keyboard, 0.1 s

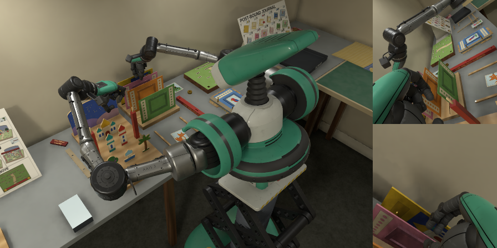R -227 821 1210, 0 100 0, -65 0 76, 14, tips 15 33 124, 24 61 125, 6 62 125, -10 40 66, -21 39 60. L -264 730 891, 15 96 21, -56 26 -78, 17, tips 17 -24 107, 17 -69 108, 6 -43 74, -10 -41 66, -21 -39 60. Base. Camera 992, 0 68 73, 100 0 0

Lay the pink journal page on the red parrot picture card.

R> d1 f5
